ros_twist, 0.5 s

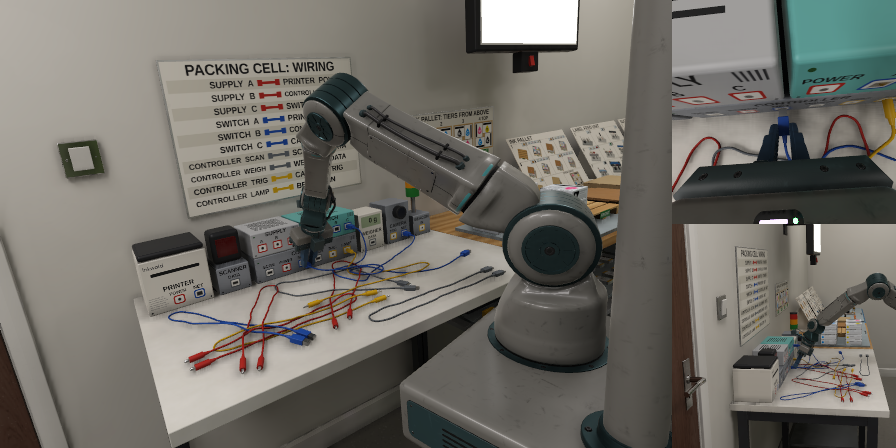R 729 -73 39, 45 -9 -89, -21 -98 0, 15. Base. Camera -139 569 415, 73 -64 -25, -68 -73 -10

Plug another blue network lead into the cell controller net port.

twist: {linear: {x: 0.018, y: -0.003, z: 0.001}, angular: {x: 0.00, y: -0.01, z: 0.00}}
gripper: {position: 0.000}
cmd_vel: {linear: {x: 0.000, y: 0.000}, angular: {z: 0.000}}
